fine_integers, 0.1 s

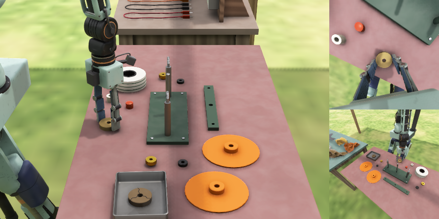R 299 194 26, 1 0 -100, 76 -65 1, 54. Base. Camera 570 -1074 805, -7 86 -50, 100 8 -1
29916,19420,2574,28499,13132,67,5370,0,0,0

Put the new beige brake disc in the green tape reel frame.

29906,19410,2598,28497,13132,65,4401,-9,-7,0
